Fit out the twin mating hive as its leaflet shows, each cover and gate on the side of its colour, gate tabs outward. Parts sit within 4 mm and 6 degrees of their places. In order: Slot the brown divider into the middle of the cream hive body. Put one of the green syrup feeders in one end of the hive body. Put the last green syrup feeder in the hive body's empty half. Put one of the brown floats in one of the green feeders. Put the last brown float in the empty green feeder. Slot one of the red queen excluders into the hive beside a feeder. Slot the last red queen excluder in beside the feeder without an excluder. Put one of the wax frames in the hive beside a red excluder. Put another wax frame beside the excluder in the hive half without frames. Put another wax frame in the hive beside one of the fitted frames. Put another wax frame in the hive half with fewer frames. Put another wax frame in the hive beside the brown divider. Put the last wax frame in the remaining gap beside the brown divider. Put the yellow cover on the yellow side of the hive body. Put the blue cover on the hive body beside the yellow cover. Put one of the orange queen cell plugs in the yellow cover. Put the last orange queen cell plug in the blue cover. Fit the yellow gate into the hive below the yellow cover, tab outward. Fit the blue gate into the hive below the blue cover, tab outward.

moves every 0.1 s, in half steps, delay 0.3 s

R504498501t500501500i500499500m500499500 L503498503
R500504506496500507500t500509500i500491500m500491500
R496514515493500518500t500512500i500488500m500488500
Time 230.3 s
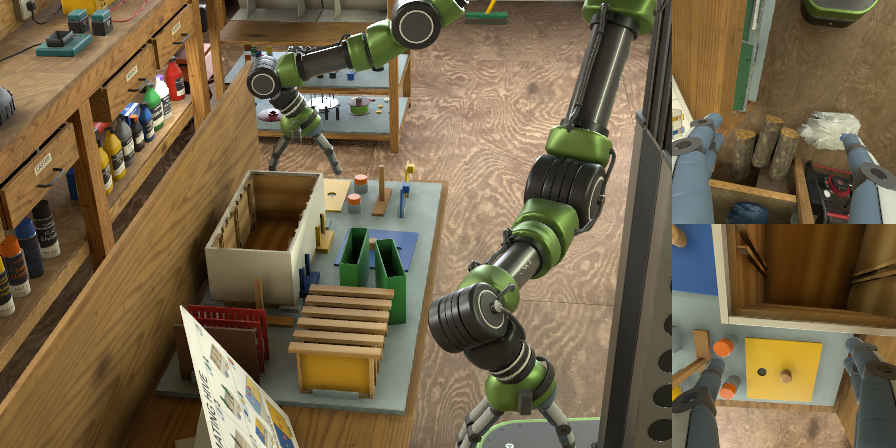C530 R478737736500600500400500500126t500425646i512574647m488574647e541651731 L556725492500600500600500500126t500575645i512426647m488426647e584666565

R495520522490500531500t500511500i500489500m500489500
R501516524489502541500t500510499i500490499m500490499
R509510523490502549500t500511500i500489500m500489500
R521488510499504551500t500511500i500489500m500489500
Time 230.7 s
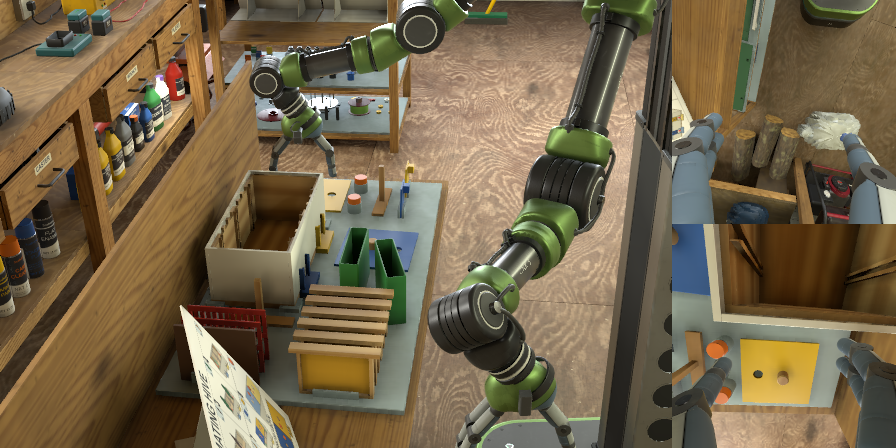C530 R476739737491600497400491501108t500436646i512562647m488562647e547656732 L556725492500600500600500500126t500575645i512426647m488426647e584666565

R534462494508506549500t500512500i500488500m500488500
R534446482517506545500t500511500i500489500m500489500
R515450476518502534500t500511500i500489500m500489500
R494466479515500523500t500511500i500488500m500488500
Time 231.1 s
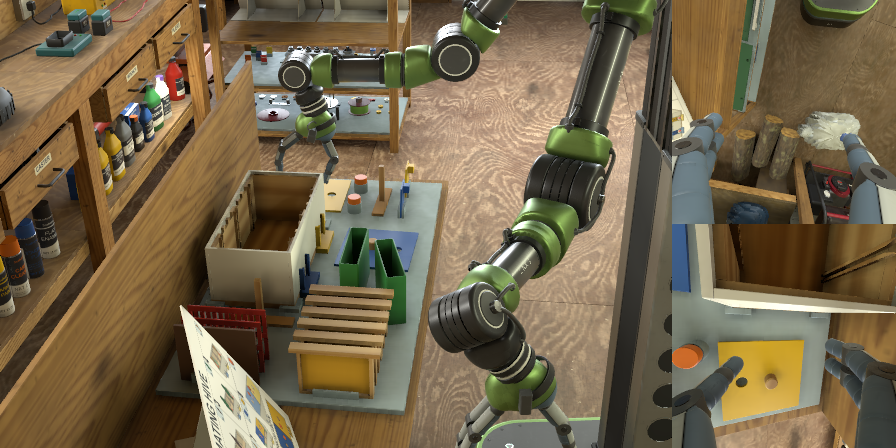C530 R478738740463593495407463503082t500450646i512549647m488549647e569674732 L556725492500600500600500500126t500575645i512426647m488426647e584666565

R486482488t500512500i500488500m500488500
R491494498503500505500t500512500i500488500m500488500
Rt500512500i500488500m500488500
Rt500513500i500487500m500487500
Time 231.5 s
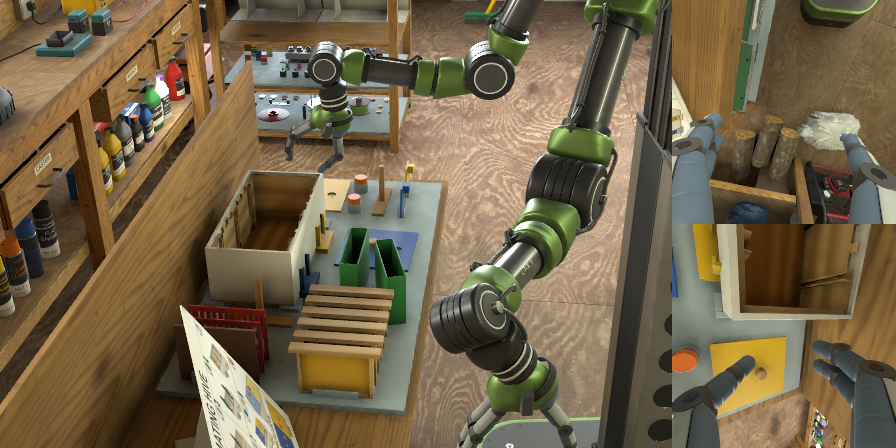C530 R479731736448585504415448500055t500463646i512535647m488535647e579679728 L556725492500600500600500500126t500575645i512426647m488426647e584666565

Rt500513500i500487500m500487500
Rt500503499i500498499m500498499
Rt500510497i500492498m500492498
R503500503t500502500i500498500m500498500
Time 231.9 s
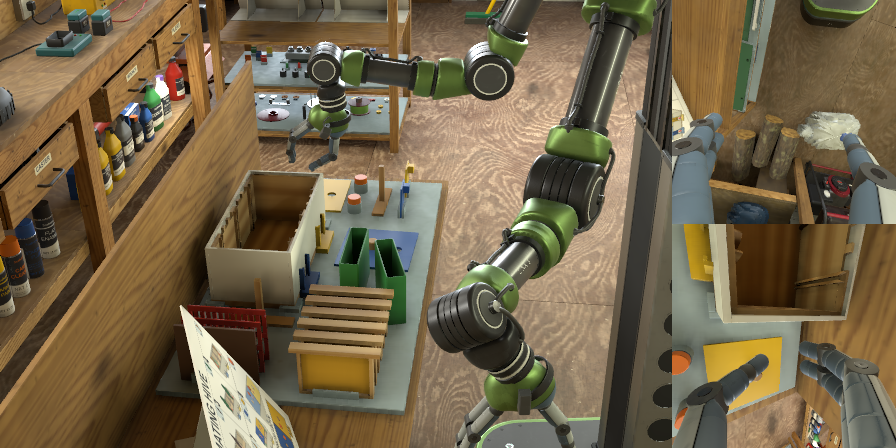C530 R478730736447585504415447500025t500479646i512521647m488521647e579679728 L556725492500600500600500500126t500575645i512426647m488426647e584666565

R505500504t500509497i500492498m500492498
Rt500514494i500489496m500489496
Rt500499500i500500501m500500501
Rt500502500i500498500m500498500
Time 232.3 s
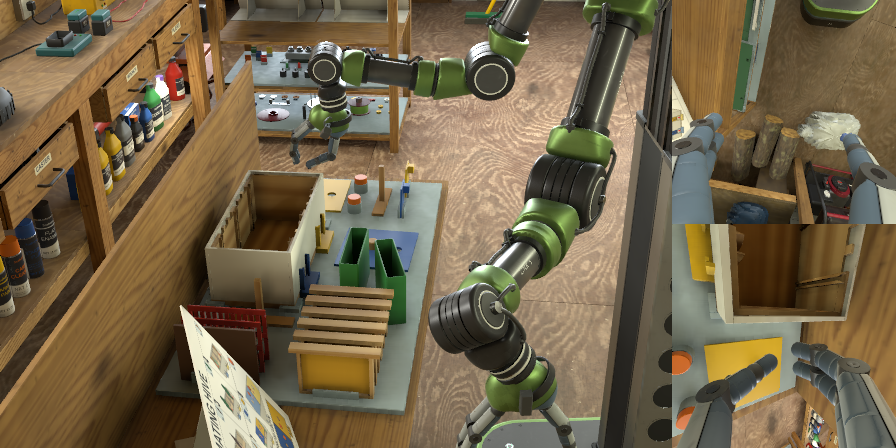C530 R478730736447585504415447499014t500485644i512516646m488516646e579679728 L556725492500600500600500500126t500575645i512426647m488426647e584666565

Rt500493504i500504502m500504502
Rt500496503i500502501m500502501 Lt500497500i500503500m500503500
L502490501490500505500t500489500i500511500m500511500
L502480504477500512500t500488500i500512500m500512500
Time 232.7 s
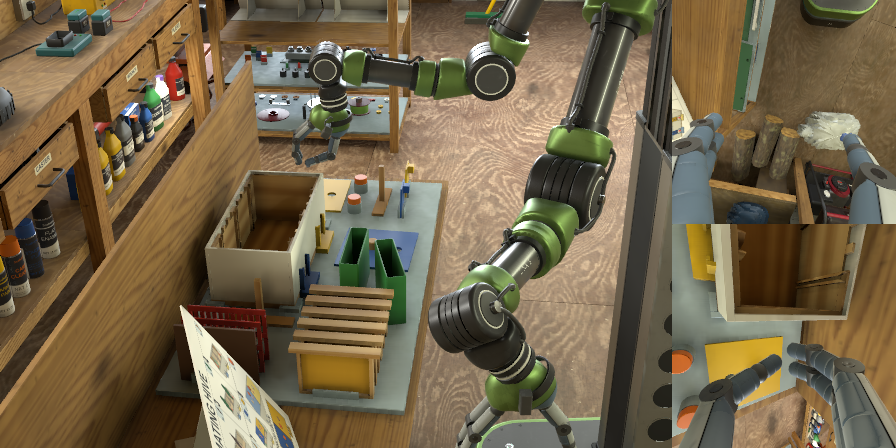C530 R479730736447585504415447499005t500489643i512512645m488512645e580679728 L556725492500600500600500500126t500575645i512426647m488426647e584666565

Rt500499500 L504462508459500520500t500489500i500511500m500511500
L504444511445500527500t500489500i500511500m500511500
L500416516447504526500t500489500i500511500m500511500
L489392522453506521500t500489500i500511500m500511500
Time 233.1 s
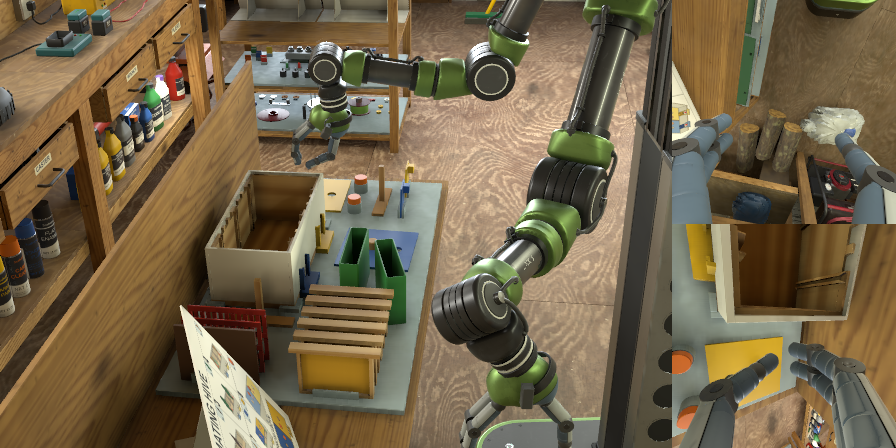C530 R479730736447585504415447499011t500485646i512513646m488513646e580679728 L556722492494599488600506499107t500563646i512439647m488439647e587671572

L472384534468514513500t500489500i500511500m500511500
L450394547478522507500t500489500i500511500m500511500
L430418561486532501500t500489500i500511500m500511500
L415442575488538498500t500489500i500512500m500512500
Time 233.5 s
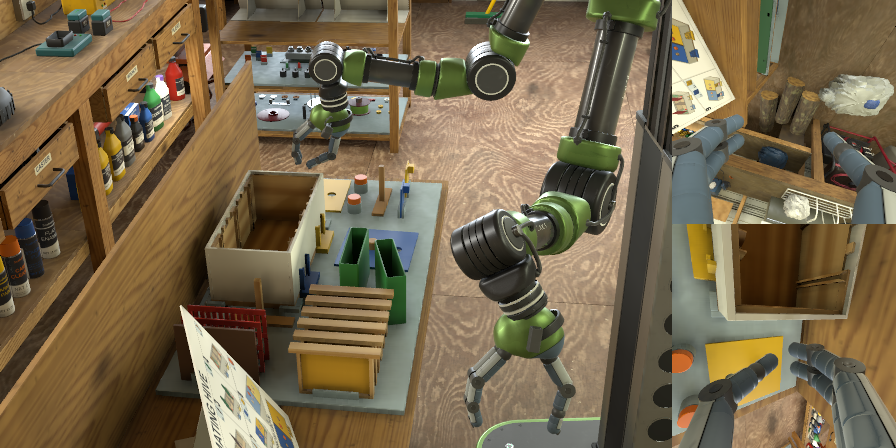C530 R479730736447585504415447500012t500485645i512513646m488513646e580679728 L553705494481590461598518492081t500550646i512452647m488452647e594679585

L408464584490542497500t500489500i500512500m500512500
L404480589494544495500t500488500i500512500m500512500
R503498503 L402488588498544493500t500488500i500512500m500512500
L402492588501546490500t500487500i500513500m500513500
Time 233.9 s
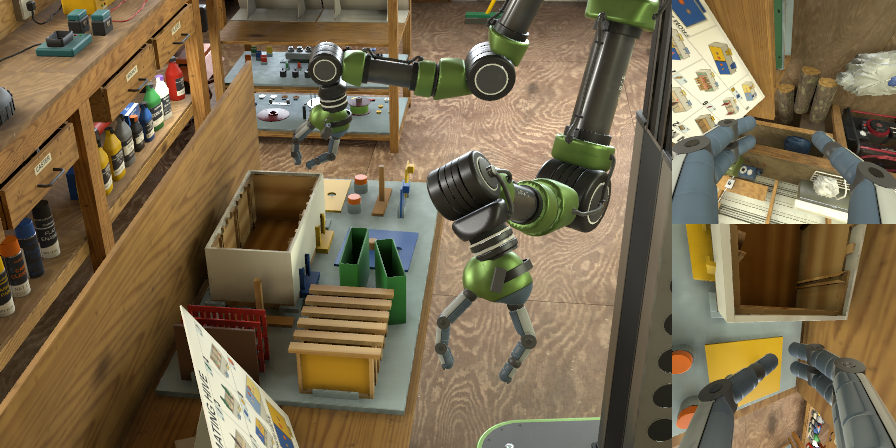C530 R479730736447585504415447499012t500485645i512513646m488513646e580679728 L539694506472587459594516470054t500536646i512465647m488465647e591680591

L401492586505546488500t500493500i500506500m500506500
L399492585506546487500t500491497i500507498m500507498
L399492585506546487500t500495500i500505500m500505500
L399494588505546488500t500492497i500506498m500506498
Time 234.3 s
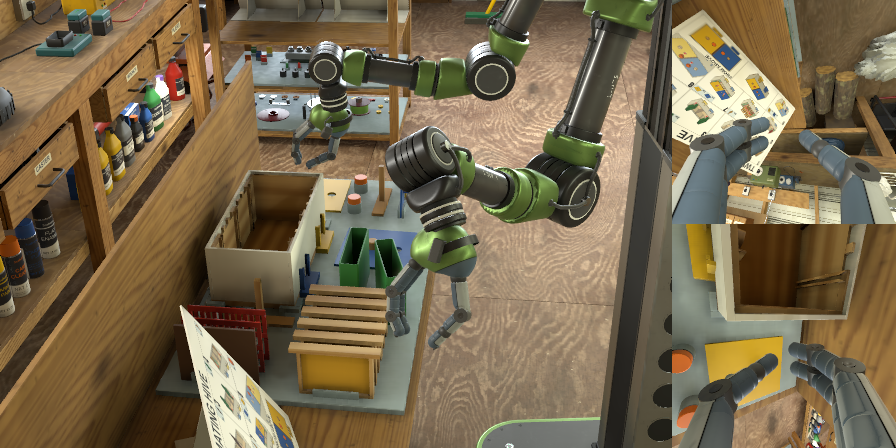C530 R479730736447585504415447500012t500485645i512513646m488513646e580679728 L521692522467589467583510445026t500522646i512479647m488479647e587680595

L399492588506546490500t500501501i500500501m500500501
L402492588508546488500t500497499i500503499m500503499
L401490586510548485500t500491497i500508498m500508498
L401492586509548484500t500501500i500501500m500501500
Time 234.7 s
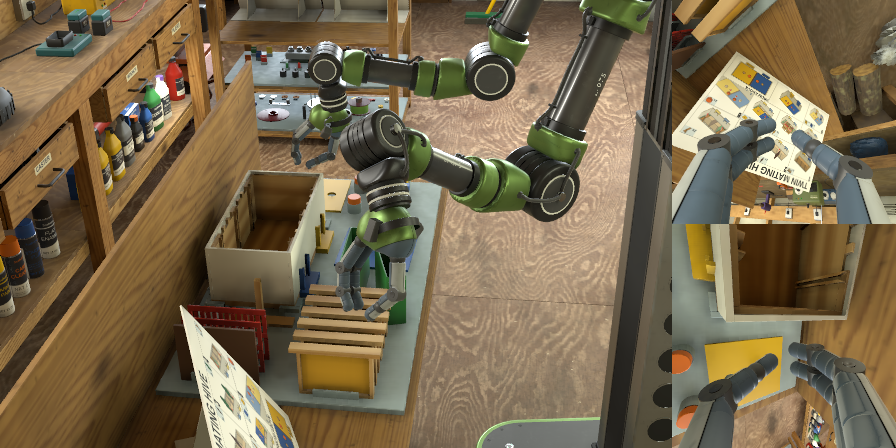C530 R479730736447585504415447499012t500485645i512513646m488513646e580679728 L502691537467592479565506424014t500515644i512484646m488484646e578677597

L398492586508548488500t500504502
L401492586505546494500
L401492586504546501500i500498501m500498501
L402492588502546507500
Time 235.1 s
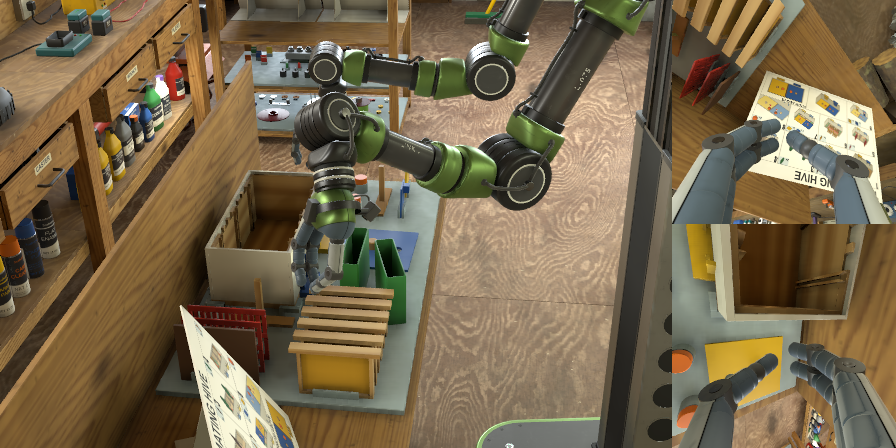C530 R479730736447585504415447500012t500485645i512513646m488513646e580679728 L484690552473596493541505409011t500515644i512486646m488486646e566671598

L402496588502548510500
L403504586504548511500
L407524581504544511500
L413546575504540511500
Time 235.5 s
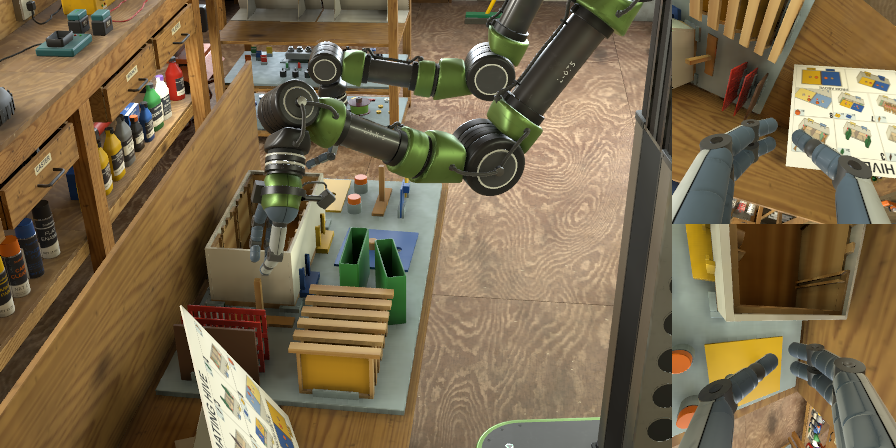C530 R479730736447585504415447500012t500485645i512513646m488513646e580679728 L465690568471596503513507401016t500517646i512484647m488484647e558666602

L429576563502534510500
L443598549502528510500
L466614531502518507500
L483618517
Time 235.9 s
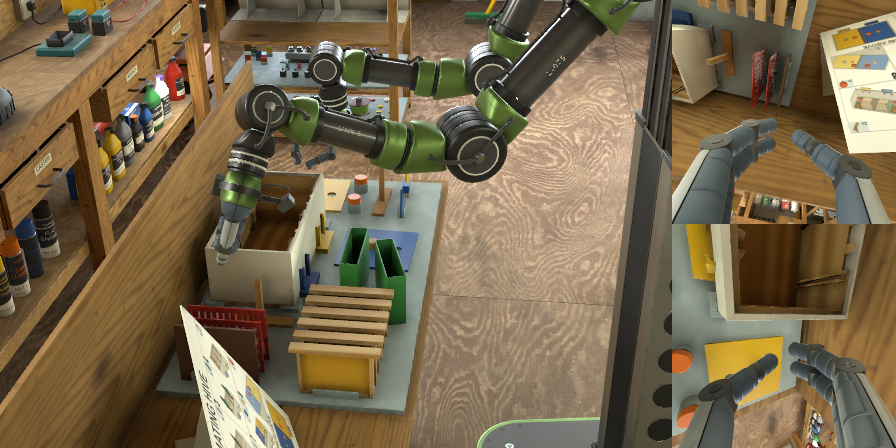C530 R479730736447585504415447500012t500485645i512513646m488513646e580679728 L449697581468594513487509401016t500517646i512484647m488484647e552662605

L495602506500504503500
L502582501
L504548498500500503500
L504522498
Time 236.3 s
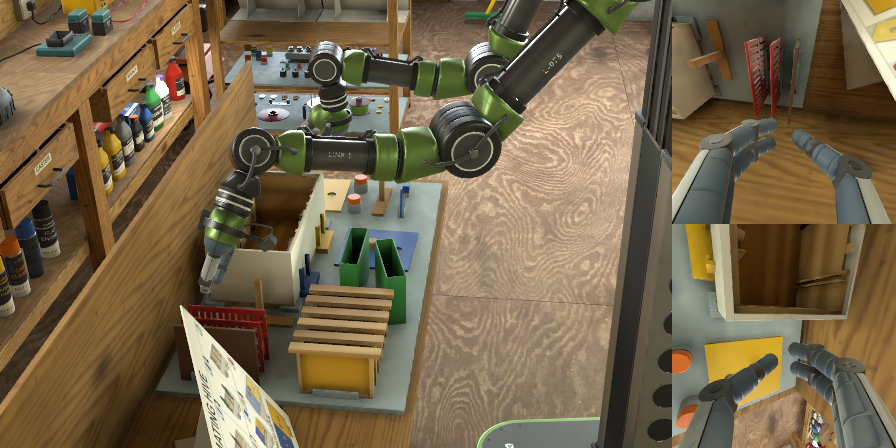C530 R479730736447585504415447500012t500485645i512513646m488513646e580680728 L444717586468593516479510403016t500517646i512484647m488484647e552662606

hold
hold
hold
hold
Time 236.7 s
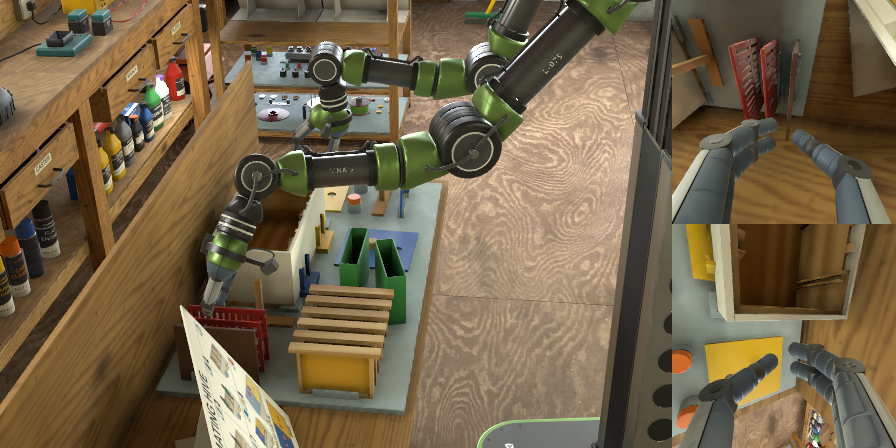C530 R479730736447585504415447500012t500485645i512513646m488513646e580680728 L443723586467593516478509403016t500517646i512484647m488484647e552662606

hold
L506496500
hold
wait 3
L503516500
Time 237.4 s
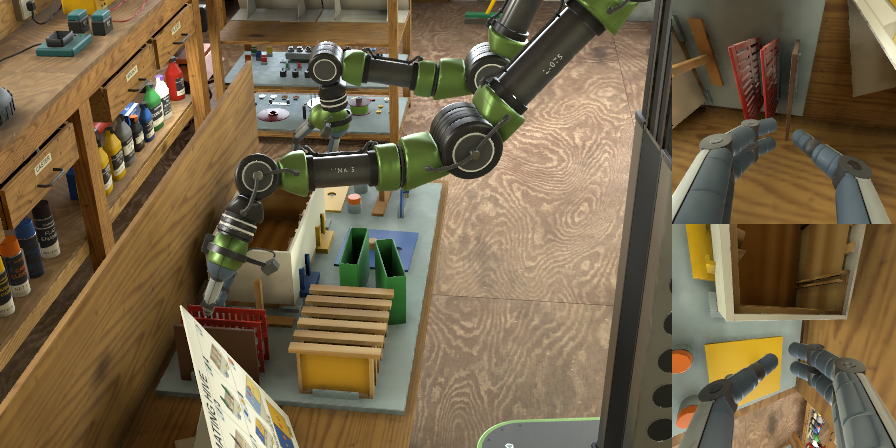C530 R479730736447585504415447500012t500485645i512513646m488513646e580680728 L444723586466593516479509403016t500517646i512484647m488484647e552662606

L503534500501498498500
L501554498
L501560498
L501554498
L503540500500500500500
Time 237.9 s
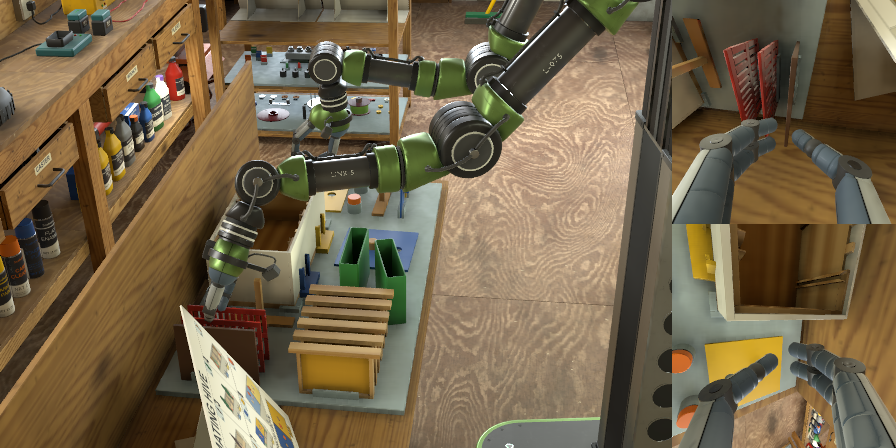C530 R479730736447585504415447500012t500485645i512513646m488513646e580680728 L444728586467593517479510403016t500517646i512484647m488484647e551661606

L503520500
L504508501
hold
hold
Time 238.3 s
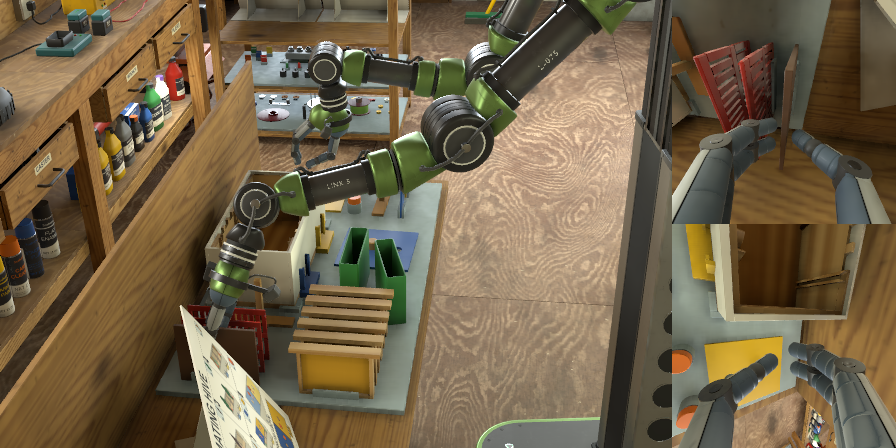C530 R479730736447585504415447500012t500485645i512513646m488513646e580680728 L443737585467593517479510403016t500517646i512484647m488484647e548658605

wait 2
Lt500495500i500505500m500505500
hold
L503498503t500495500i500505500m500505500
L503498503497500500500t500495500i500505500m500505500
Lt500495500i500505500m500505500
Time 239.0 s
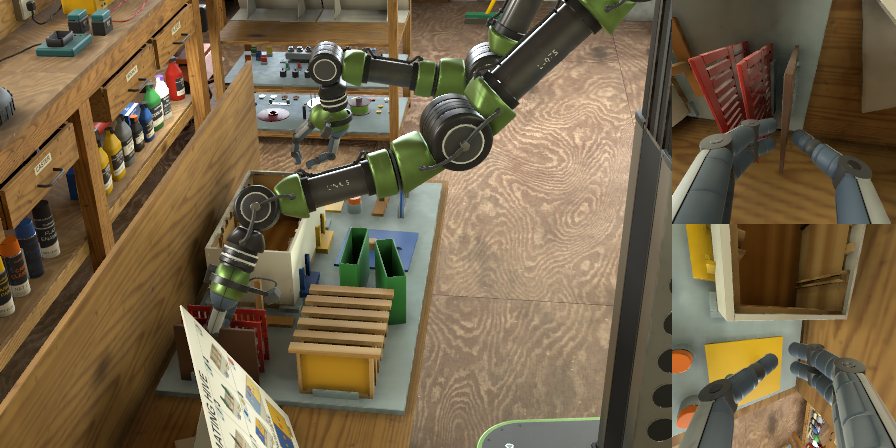C530 R479730736447585504415447500012t500485645i512513646m488513646e580680728 L444737585467593517479510403012t500515646i512486647m488486647e548658605

Lt500497500i500505500m500505500
Lt500496499i500503499m500503499
L504494501t500491495i500506496m500506496
L504482501t500485492i500510494m500510494
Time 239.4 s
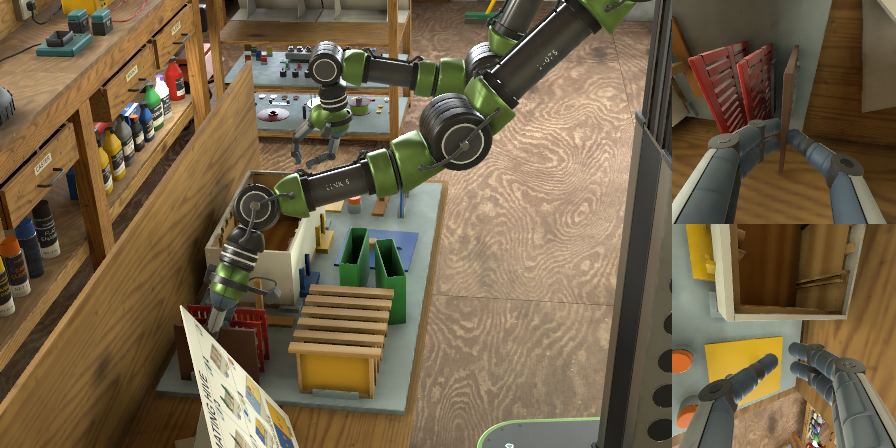C530 R479730736447585504415447500012t500485645i512513646m488513646e580680728 L443737586467593516479509403003t500511646i512491647m488490647e548658606

L503462500t500485492i500511495m500511495
L503440500
L503420500
L504398501i500512495m500512495
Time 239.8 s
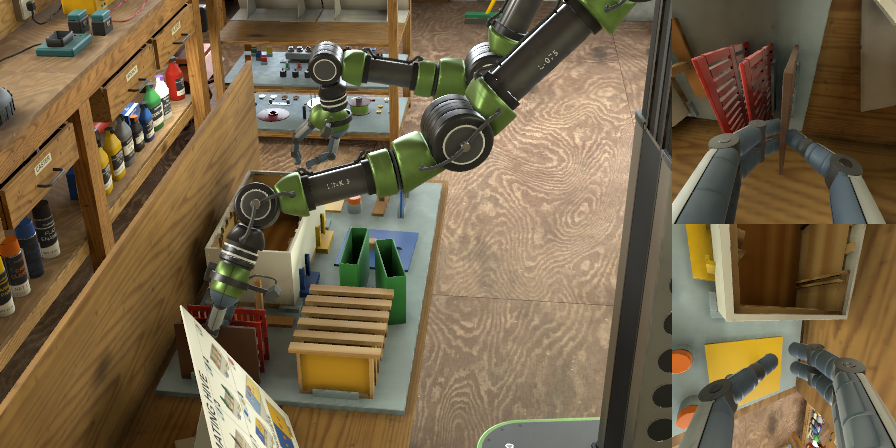C530 R479730736447585504415447500012t500485645i512513646m488513646e580680728 L444735586467593516479509403001t500509645i512491646m488491646e549659606

L505382504t500487494
L506374518502500501500
L510380537
L517406570502502501500
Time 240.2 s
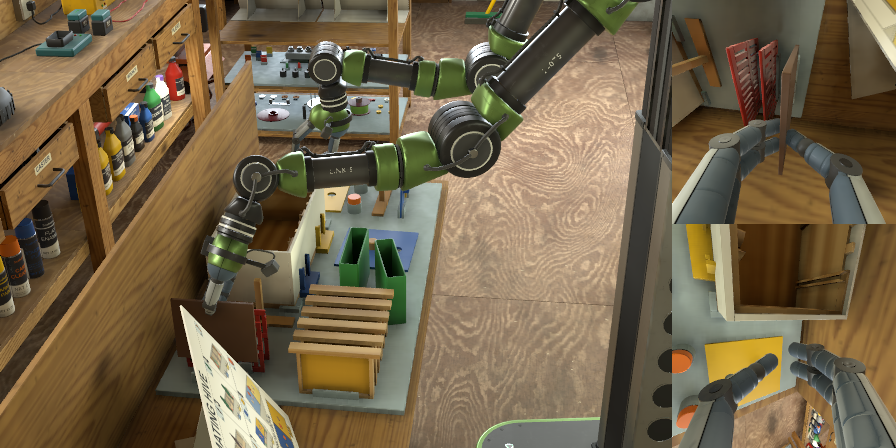C530 R479730736447585504415447500012t500485645i512513646m488513646e580680728 L444718586467593515480509403001t500509645i512491646m488491646e552662607

L522434598500502503500
L528464618502500504500
L529482627502500504500
L529494630502500504500
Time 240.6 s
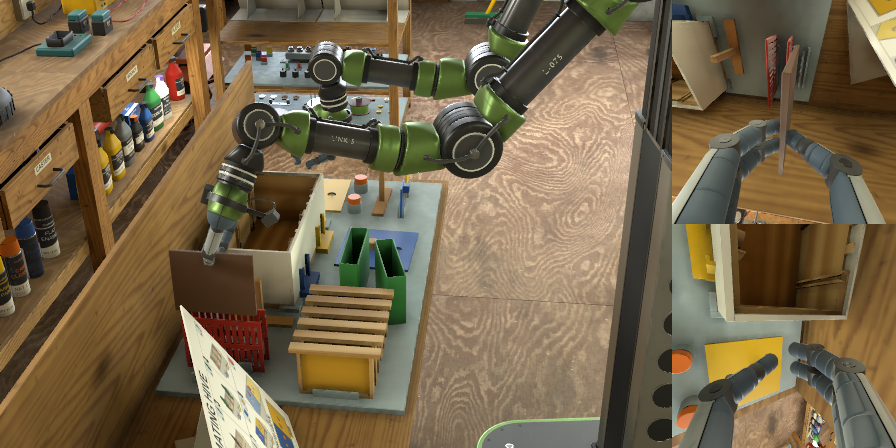C530 R479730736447585504415447500012t500485645i512513646m488513646e580680728 L446701596466593516479509403001t500509645i512491646m488491646e554664611

L529498630502500504500
L530498628502500504500
L530498628502500504500
L530498628502502504500
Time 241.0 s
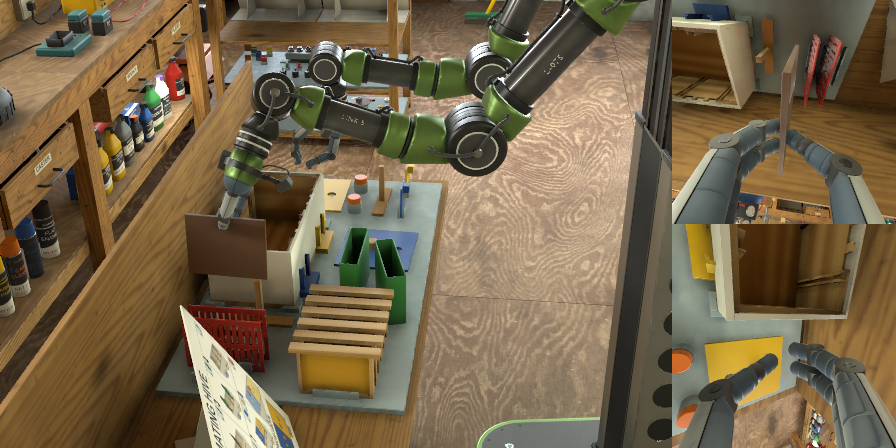C530 R479730736447585504415447500012t500485645i512513646m488513646e580679728 L450699619463591516479509403001t500509645i512491646m488491646e559668620

L529496630502502504500
L530496628502500504500
L530498628502500504500
L529498627502500504500
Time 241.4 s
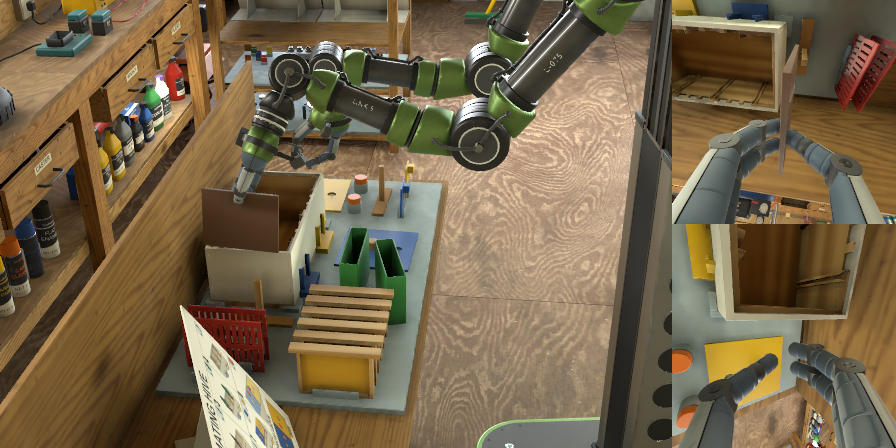C530 R479730736447585504415447500012t500485645i512513646m488513646e580679728 L455699642461590517478509403001t500509645i512491646m488491646e562669629

L529498627502502504500
L530496622502500504500
L529498617502500504500
L523496593
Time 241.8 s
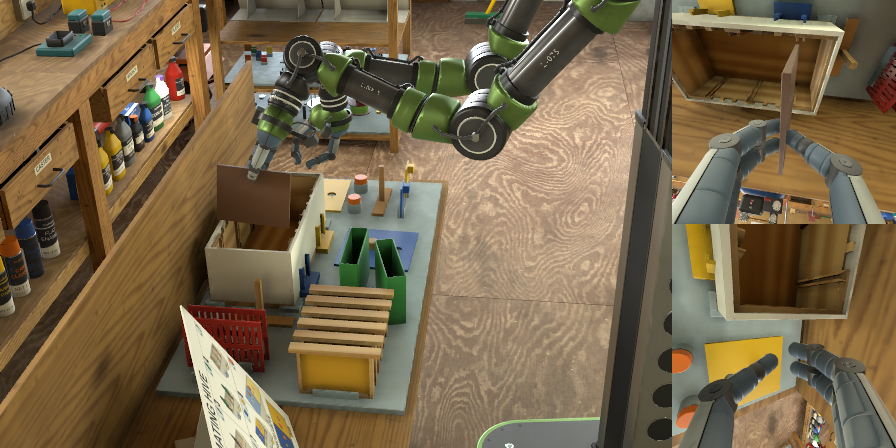C530 R479730736447585504415447500012t500485645i512513646m488513646e580679728 L459699665458589518478509403001t500509645i512491646m488491646e564668638

L517496570
L510498537502502501500
L506498515
hold
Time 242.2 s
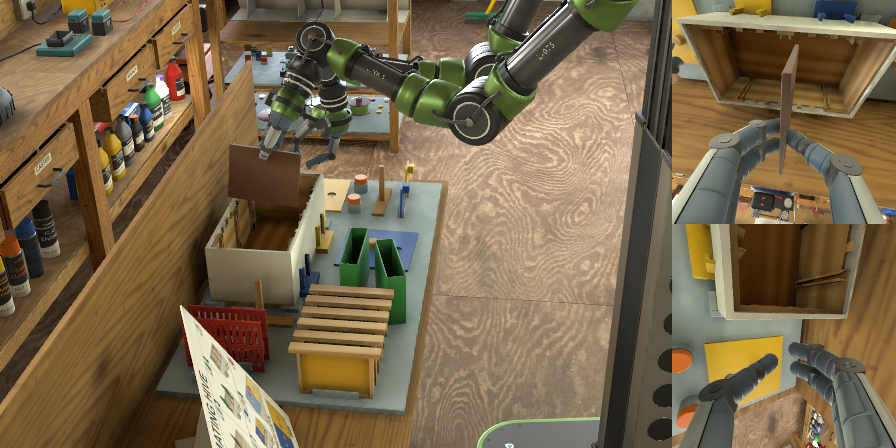C530 R479730737447585504415447500012t500485645i512513646m488513646e580679728 L463698683456588518478509403001t500509645i512491646m488491646e564665646

hold
hold
L504498498
hold
